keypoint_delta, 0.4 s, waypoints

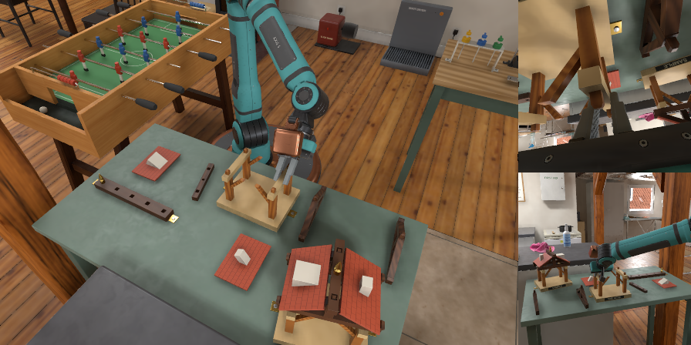R 60 696 658, -34 68 -64, 88 0 -47, 17. Camera 825, 0 71 70, 100 0 0

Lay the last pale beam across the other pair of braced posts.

R500502500482499509519500490
